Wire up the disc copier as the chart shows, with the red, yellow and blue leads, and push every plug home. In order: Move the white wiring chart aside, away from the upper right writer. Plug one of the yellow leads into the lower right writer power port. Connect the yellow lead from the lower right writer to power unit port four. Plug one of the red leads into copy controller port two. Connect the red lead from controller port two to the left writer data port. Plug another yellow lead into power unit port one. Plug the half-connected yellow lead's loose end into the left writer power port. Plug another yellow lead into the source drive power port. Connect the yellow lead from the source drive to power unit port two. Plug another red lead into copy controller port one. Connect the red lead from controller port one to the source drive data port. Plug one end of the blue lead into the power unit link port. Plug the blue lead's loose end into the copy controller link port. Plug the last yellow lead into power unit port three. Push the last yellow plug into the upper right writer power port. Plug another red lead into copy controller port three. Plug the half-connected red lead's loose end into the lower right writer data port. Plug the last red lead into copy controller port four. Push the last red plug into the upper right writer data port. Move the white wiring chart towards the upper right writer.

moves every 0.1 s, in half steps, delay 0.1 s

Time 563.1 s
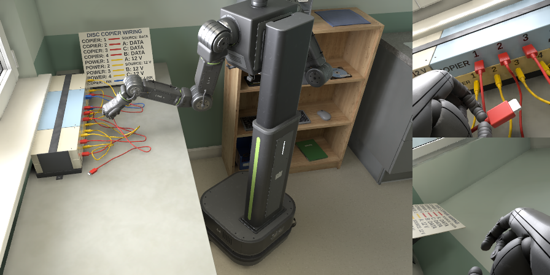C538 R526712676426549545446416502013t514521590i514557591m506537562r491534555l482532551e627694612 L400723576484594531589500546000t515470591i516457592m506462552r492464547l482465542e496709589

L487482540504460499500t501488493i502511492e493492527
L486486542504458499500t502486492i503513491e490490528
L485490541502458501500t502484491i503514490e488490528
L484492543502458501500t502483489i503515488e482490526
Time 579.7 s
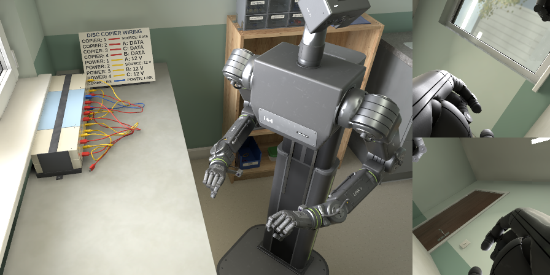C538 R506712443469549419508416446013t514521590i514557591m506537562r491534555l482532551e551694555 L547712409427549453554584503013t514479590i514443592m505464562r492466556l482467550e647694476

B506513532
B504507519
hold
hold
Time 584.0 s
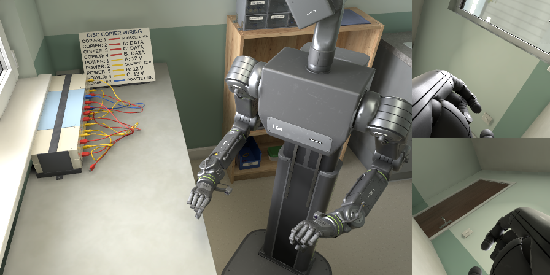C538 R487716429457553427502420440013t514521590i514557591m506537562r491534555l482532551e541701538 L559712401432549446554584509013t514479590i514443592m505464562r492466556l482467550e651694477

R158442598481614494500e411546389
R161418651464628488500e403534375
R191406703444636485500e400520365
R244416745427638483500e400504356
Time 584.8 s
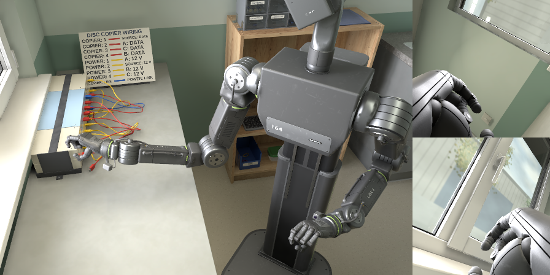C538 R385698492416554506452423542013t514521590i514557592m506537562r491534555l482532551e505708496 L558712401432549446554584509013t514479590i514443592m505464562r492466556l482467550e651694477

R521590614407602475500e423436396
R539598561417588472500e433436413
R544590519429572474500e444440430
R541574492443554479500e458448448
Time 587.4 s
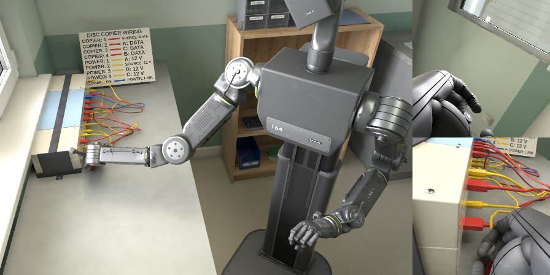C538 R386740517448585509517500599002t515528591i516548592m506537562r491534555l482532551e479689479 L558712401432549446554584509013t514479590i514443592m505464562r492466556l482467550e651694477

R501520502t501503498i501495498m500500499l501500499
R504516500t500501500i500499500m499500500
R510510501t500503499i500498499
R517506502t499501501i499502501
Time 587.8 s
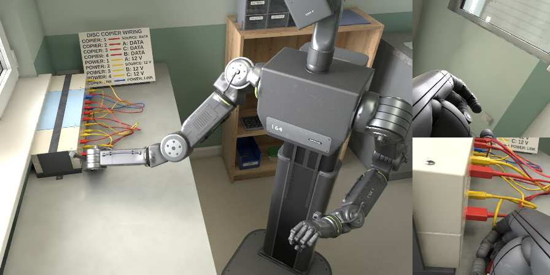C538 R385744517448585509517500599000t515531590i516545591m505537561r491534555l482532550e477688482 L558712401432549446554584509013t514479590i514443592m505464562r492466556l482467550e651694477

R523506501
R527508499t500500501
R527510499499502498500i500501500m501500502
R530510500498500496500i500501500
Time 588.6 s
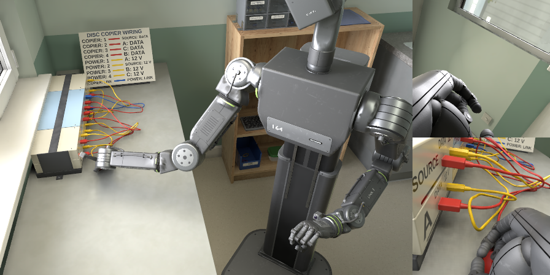C538 R395745517450586507514500599000t516532591i516546590m505537561r491534555l482532550e486694477 L558712401432549446554584509013t514479590i514443592m505464562r492466556l482467550e651694477

R568510495499480489500t498500499e564524468
R571510496499478489500
R571510500499478489500
R570510503500480491500i498504503m499500503e572530500
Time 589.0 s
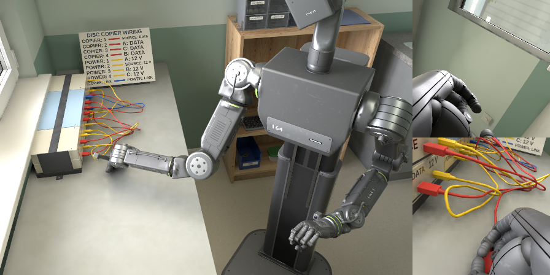C538 R407745515455589500501500600000t515532590i516546591m506536562r491534555l482532550e498698471 L558712401432549446554584509013t514479590i514443592m505464562r492466556l482467550e651694477

R567510507501482493500t497500500e575534516
R565510506501482493500e574534528
R554510507500486496500i498504503e564528529
R542508507498492496500e548522526
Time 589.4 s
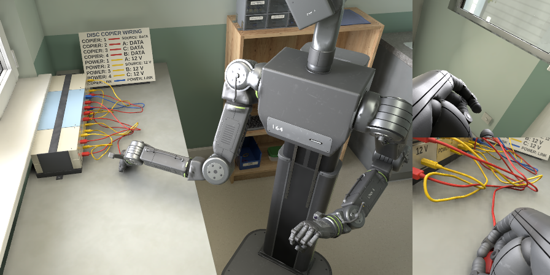C538 R418745516459591496489499599000t515532590i516546591m505536562r491534555l482532550e510704472 L558712401432549446554584509013t514479590i514443592m505464562r492466556l482467550e651694477

R524502503499496498500t498499501i498505503e529514521
R510494501499498498500t498496500i498508502m500500502e513510520
R501474502499492498500t498490501i497514501e507510530
R498458505500484496500t498486501i497515500e507512542
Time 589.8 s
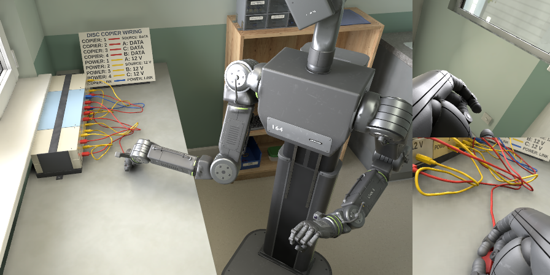C538 R422744517460591495486500599001t513530590i515551593m505536564r491534555l482532550e517707476 L558712401432549446554584509013t514479590i514443592m505464562r492466556l482467550e651694477

R498458505500476496500t500492500i499506498m500500499e512516555
R500470504501470497500t501498499i500499498m500500498e515516567
R502478504501466497500i501496499e521516577
R501480506501464497500t501501500e521512584
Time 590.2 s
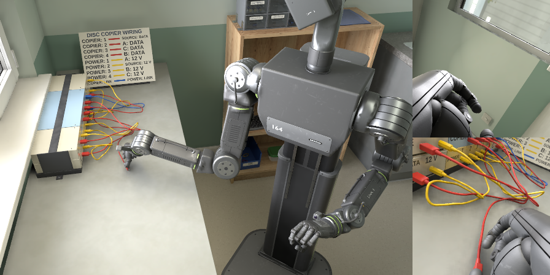C538 R422737517463592489471500596015t513521590i514560592m505536563r491534555l482532550e518710485 L558712401432549446554584509013t514479590i514443592m505464562r492466556l482467550e651694477

R502482508501462497500i500498500e518508576
R502482508501460497500e515504567
R503484510501460497500
R503482510501460497500
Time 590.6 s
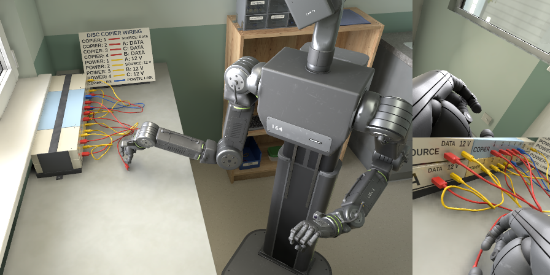C538 R422734518469593482449499586013t514521591i514557592m505536562r491534555l482532550e522711499 L558712401432549446554584509013t514479590i514443592m505464562r492466556l482467550e651694477

R504484512499462498500
R504484512499462498500
R503486510501468497500
R502488508502474499500
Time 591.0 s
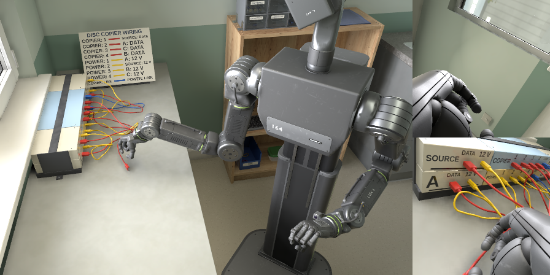C538 R423732520475594476430500571013t514521591i514557592m505536562r491534555l482532550e523711510 L558712401432549446554584509013t514479590i514443592m505464562r492466556l482467550e651694477

R503494505500484500500
hold
hold
hold
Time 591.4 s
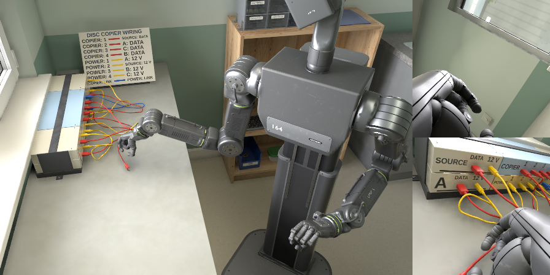C538 R423731521478594474423500564013t514521591i514557592m505536562r491534555l482532550e524710515 L558712401432549446554584509013t514479590i514443592m505464562r492466556l482467550e651694477

hold
hold
R499500498
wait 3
R500498500500490500500
R498496501500480500500e501490547
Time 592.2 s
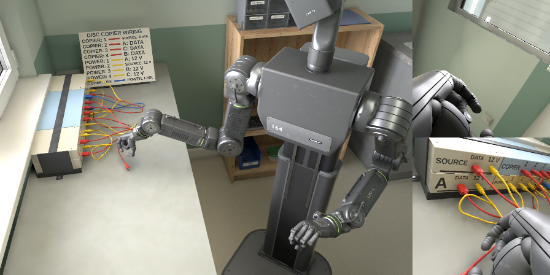C538 R423731521478594474423500564013t514521591i514557592m505536562r491534555l482532550e523710515 L558712401432549446554584509013t514479590i514443592m505464562r492466556l482467550e651694477

R496496505500470500500e500478580
R492498507500464500500e498468597
R493502508500460500500e494460599
R492502507500458500500e492460586
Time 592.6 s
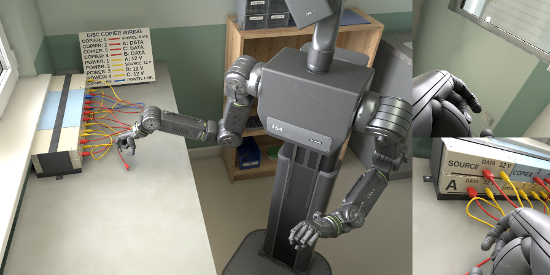C538 R422730521482594471414500551013t514521591i514557592m505536562r491534555l482532550e523707527 L558712401432549446554584509013t514479590i514443592m505464562r492466556l482467550e651694477

R494502506500456500500
R494502506500456500500
R494502506500456500500
R494502506498456501500
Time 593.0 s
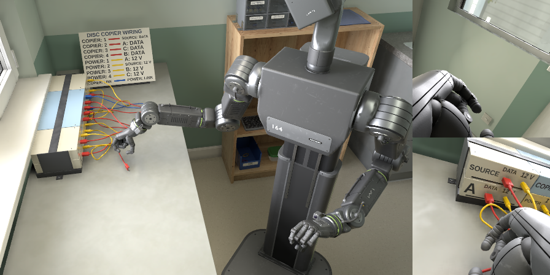C538 R421731522491594468404500526013t514521591i514557592m505536562r491534555l482532550e521700540 L558712401432549446554584508013t514479590i514443592m505464562r492466556l482467550e651694477

R494504506498458501500
R493504504500458500500
R493504504500458500500
R493504504500458500500
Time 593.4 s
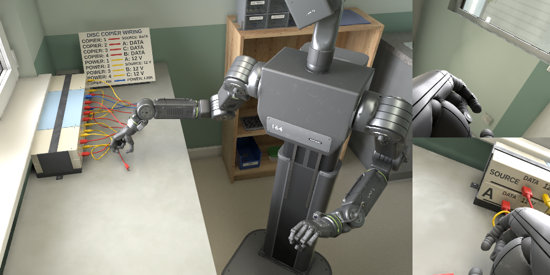C538 R420732523500594466400500499013t514521591i514557592m505536562r491534555l482532550e517694548 L558712401432549446554584508013t514479590i514443592m505464562r492466556l482467550e651694477

R493504504500458500500
R495506503500458500500
R496506502500458500500
R496506502500460500500
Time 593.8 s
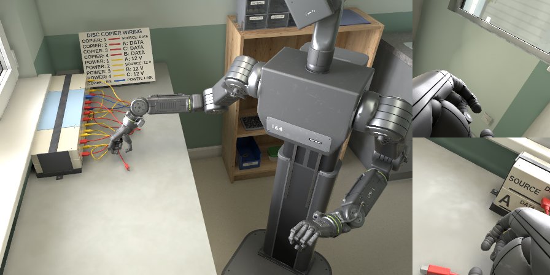C538 R418733524510594467404500472013t514521591i514557592m505536562r491534555l482532550e510689551 L558712401432549446554584508013t514479590i514443592m505464562r492466556l482467550e651694477

R496504502500464500500
R498504501500470500500
R499502498500482500500
hold
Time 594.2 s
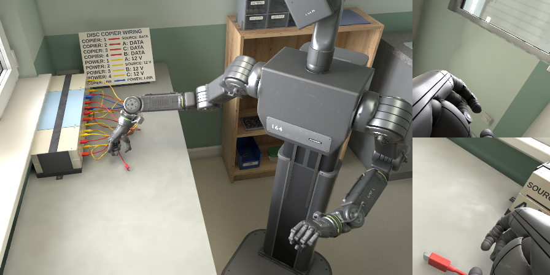C538 R418735525517594470413500451013t514521591i514557592m505536562r491534555l482532550e503686551 L558712401432549446554584508013t514479590i514443592m505464562r492466556l482467550e651694477

hold
R502498499
hold
R504500498502500499500
R508510489507500492500
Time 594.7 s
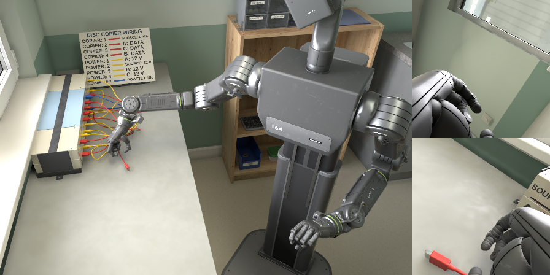C538 R418735525518594471415500448013t514521591i514557592m505536562r491534555l482532550e502686551 L558712401432549446554584508013t514479590i514443592m505464562r492466556l482467550e651694477

R514522479510500485500
R516530475514500479500
R514532476514500479500
R510530485510502485500
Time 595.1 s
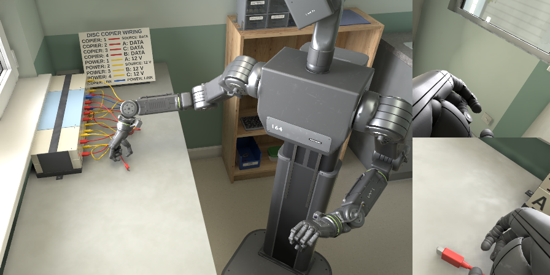C538 R420739522527593477415512448013t514521591i514557592m505536562r491534555l482532550e500685550 L558712401432549446554584508013t514479590i514443592m505464562r492466556l482467550e651694477

R505528493
R503522496501500497500
R502516499t500502500i500497500
R501510497t501504500i501495500
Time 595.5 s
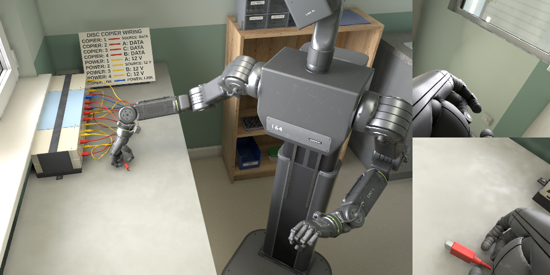C538 R421744521532593479416518449013t514521591i514557592m505536562r491534555l482532550e498686549 L558712401432549446554584509013t514479590i514443592m505464562r492466556l482467550e651694477

R502506499i501495500
Rt501503500i501495500
Rt500502500i500495500
Rt500502500i500495500
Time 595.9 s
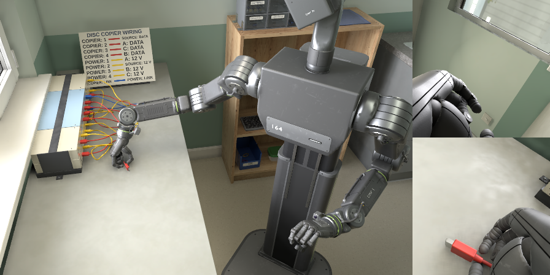C538 R421745521532592479416518449006t515525591i515551592m505536562r491534555l482532550e498686548 L558712401432549446554584509013t514479590i514443592m505464562r492466556l482467550e651694477

Rt500502500i501495500
Rt500503500i501495500
Rt500504500i501495500
Rt500504499i500496499
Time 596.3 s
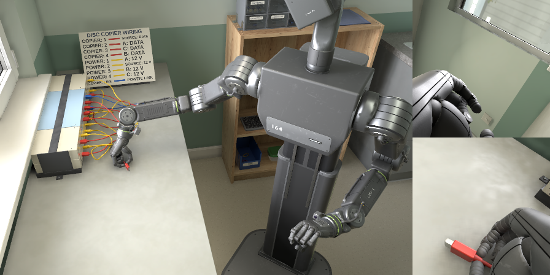C538 R421745521532592479416518449000t515528591i516545592m505536562r491534555l482532550e498686548 L558712401432549446554584508013t514479590i514443592m505464562r492466556l482467550e651694477

Rt500503498i500496498
Rt501510494i502490493m500500498r500500498l500501499
R501498497499500503500t502516491i504485489m500500497l500500498
R501496497491500514500t502517490i504484488r500500497
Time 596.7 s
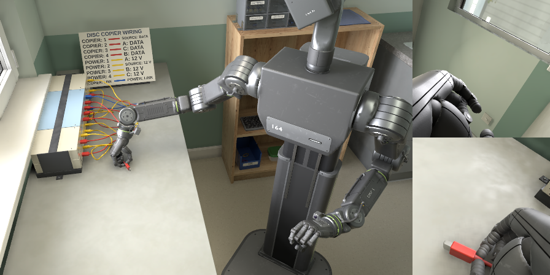C538 R421745521532593479416518449000t515530590i516543591m505536561r491534554l482533549e498686548 L558712401432549446554584509013t514479590i514443592m505464562r492466556l482467550e651694477

R502494499485500526500t502517490m500500497l501500498
R503494501480500534500i504484488r500500498l501501498
R503494501477500537500m500500497r500500498
R503494501477500537500r500500498l500500498
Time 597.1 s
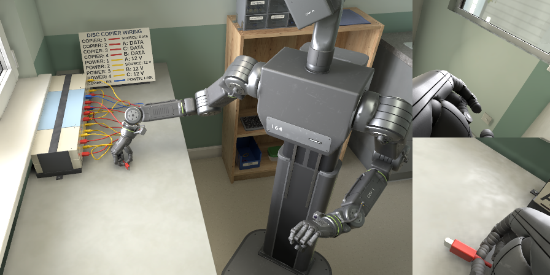C538 R421745520517594470415499448000t515530590i516543591m505536558r491534551l483533547e503689548 L558712401432549446554584509013t514479590i514443592m505464562r492466556l482467550e651694477

R503496501477500537500
R504496500477500537500m500500497r500501498l500500498
R504498498477502537500
R504498498477502537500
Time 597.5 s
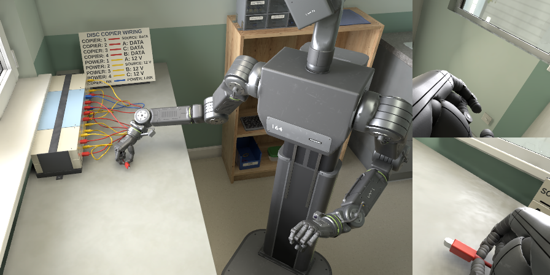C538 R420744520495590457418471450000t515530590i516543591m505536555r492534549l482533544e511695543 L558712401432549446554584508013t514479590i514443592m505464562r492466556l482467550e651694477

R502496499477500537500m500501499r500501498l500501499
R502496499477500537500
R502496499479500536500
R502498499486500525500
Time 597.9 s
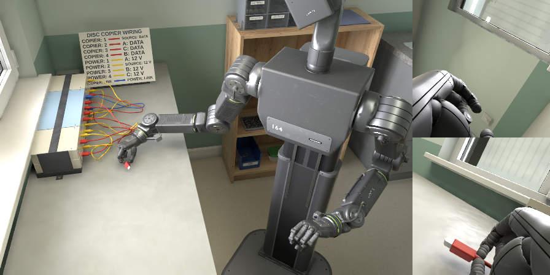C538 R420743520474579444428446456000t515531590i516543591m505537553r492535547l482534543e514701536 L558712401432549446554584508013t514479590i514443592m505464562r492466556l482467550e651694477

hold
hold
hold
R501500497499500498500t502517490m500501500r500501500l500501500
Rt501511493i502491492m500500501r500500501l500500501
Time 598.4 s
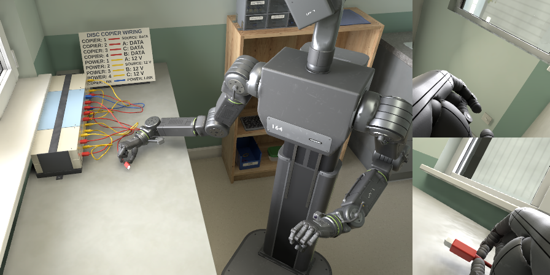C538 R420742520468574441433438459000t515531590i516543591m505537553r492535547l482534543e513702533 L558712401432549446554584508013t514479590i514443592m505464562r492466556l482467550e651694477

Rt500500499i500504498m500500504r500499503l500499503
Rt499492501i498513500m500500506r500498506l500499504
R501498497t499489502i498514500m500500505r500499504
R501496497t499488503i498511501m500501503
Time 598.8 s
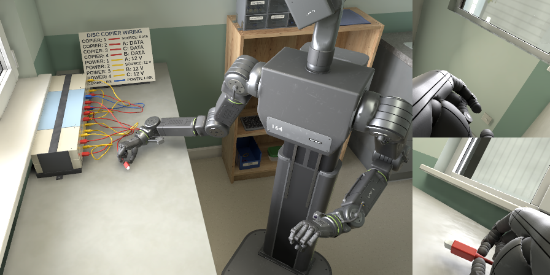C538 R420742520469574441432439459000t515530589i516548590m505537557r492534551l481534546e513702533 L558712401432549446554584508013t514479590i514443592m505464562r492466556l482467550e651694477

Rt499489502i499504501m500499504r500500503l501499503
R502498499501500497500t499490501m500499503
R502496499505500488500t499491500i500499500r500500502l500500501
R502492499513500477500t499491501r500500501l500500501
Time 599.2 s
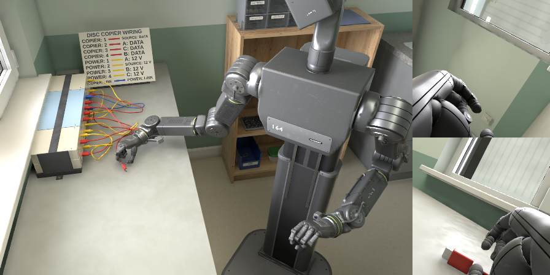C538 R420741520469575441432439459011t515524590i514558592m505537562r492534555l482533549e513702534 L558712401432549446554584509013t514479590i514443592m505464562r492466556l482467550e651694477

R498486501518500470500
R497480504522500465500t499500500
R495478507524500464500t500505500
R493478508523500463500
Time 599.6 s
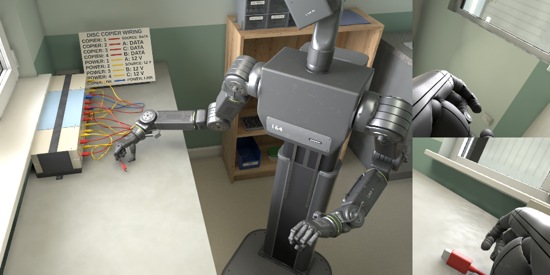C538 R420740520483584449423456453019t514516591i514558592m505536562r492534556l482533550e514699540 L558712401432549446554584508013t514479590i514443592m505464562r492466556l482467550e651694477

R491480512523500463500t501504500
R489482513521500464500
R490484515522500465500
R491486512520500469500
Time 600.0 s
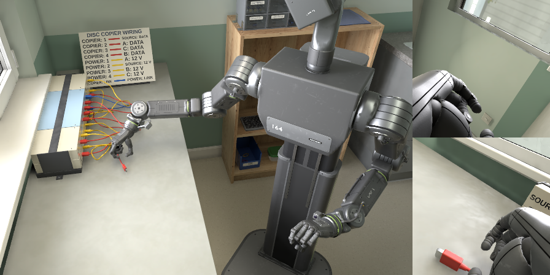C538 R419737523504592462416483449014t514521591i514558592m505536562r492534556l482533550e508691548 L558712401432549446554584508013t514479590i514443592m505464562r492466556l482467550e651694477

R495490507514500479500
R499494503
hold
hold
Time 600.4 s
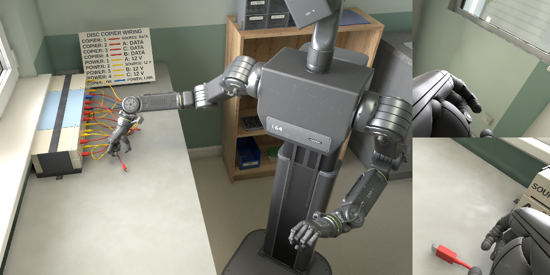C538 R418735525518594470414500448013t515521591i514558592m505536562r492534556l482533550e502685551 L558712401432549446554584508013t514479590i514443592m505464562r492466556l482467550e651694477

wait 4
R501498497
hold
hold
hold
R507506483500496500500
R514514467501494502500
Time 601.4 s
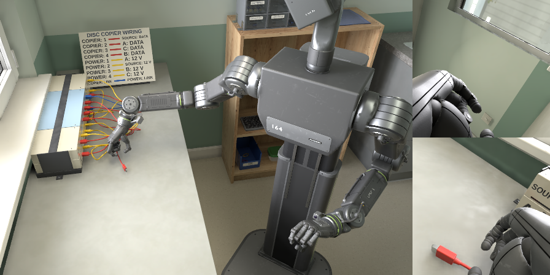C538 R418735525518594471415500448013t515521591i514558592m505536562r492534556l482533550e502685551 L558712401432549446554584508013t514479590i514443592m505464562r492466556l482467550e651694477

R520524457501494502500
R522530461e513512495
R519532472
R511530483
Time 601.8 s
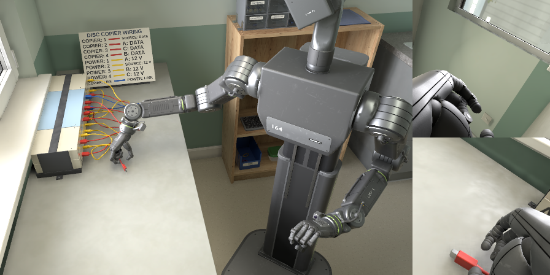C538 R421740518518594472416500445013t515521591i514558592m505536562r492534556l482533550e504687550 L558712401432549446554584509013t514479590i514443592m505464562r492466556l482467550e651694477

R504522491
R499514494
R496506493
R493502492
